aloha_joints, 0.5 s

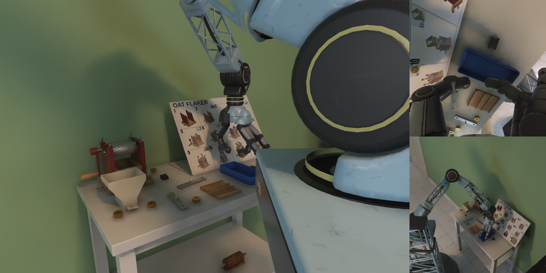R joints 43 50 -48 105 51 49 91, 198 -638 883, 2 0 -100, -87 49 -2, 29, tips 0 -27 158, 30 124 157, 0 25 160, -30 122 159. Torso joints 507. Base. Camera 216 295 1155, 9 -97 -22, -100 -9 -4
[0.759, 0.879, -0.844, 1.835, 0.898, 0.864, 1.588, 0.19, 0.000, -0.027, 0.158, 0.030, 0.124, 0.157, 0.000, 0.025, 0.160, -0.030, 0.122, 0.159, 0.507, 0.000, 0.000, 0.000]

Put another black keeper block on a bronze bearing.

[0.878, 1.006, -0.855, 1.730, 0.970, 0.891, 1.694, 0.19, 0.000, -0.028, 0.158, 0.030, 0.124, 0.157, 0.000, 0.025, 0.160, -0.030, 0.125, 0.156, 0.507, 0.000, 0.000, 0.000]
